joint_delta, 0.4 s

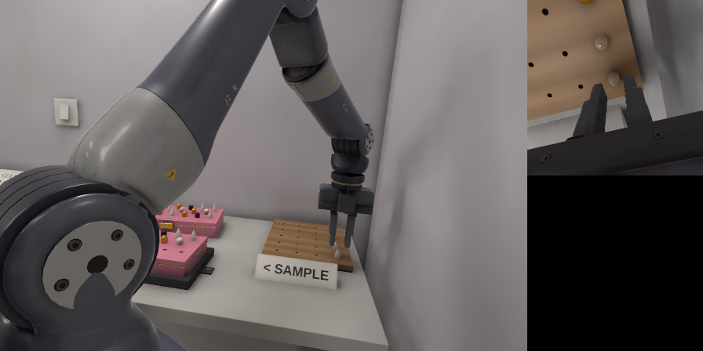R joints 9 45 76 0 59 -33, 564 -81 918, 1 0 -100, 40 -92 0, 22. Torso joints 507. Base. Camera -51 -260 1174, 83 52 -19, 54 -84 6

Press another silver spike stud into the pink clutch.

R499497504500498502500 B500500500
